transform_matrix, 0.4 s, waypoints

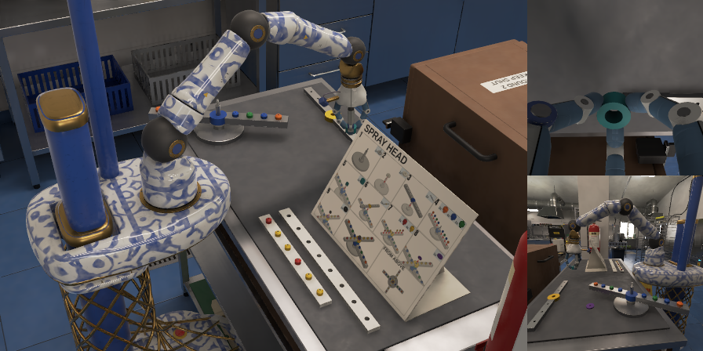R 639 61 115, 7 0 -100, 52 85 3, 25, tips 0 -21 146, 17 10 146, -18 11 146. Base. Camera -294 -1322 1206, 34 72 -61, 90 -43 0
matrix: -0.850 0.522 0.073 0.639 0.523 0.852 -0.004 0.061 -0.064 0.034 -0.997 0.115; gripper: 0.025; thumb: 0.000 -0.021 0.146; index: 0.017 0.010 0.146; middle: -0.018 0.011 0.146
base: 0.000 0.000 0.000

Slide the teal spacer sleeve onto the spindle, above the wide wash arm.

matrix: -0.850 0.523 0.061 0.536 0.523 0.852 -0.009 0.161 -0.056 0.025 -0.998 0.147; gripper: 0.011; thumb: 0.000 -0.011 0.142; index: 0.006 0.002 0.141; middle: -0.007 0.004 0.141
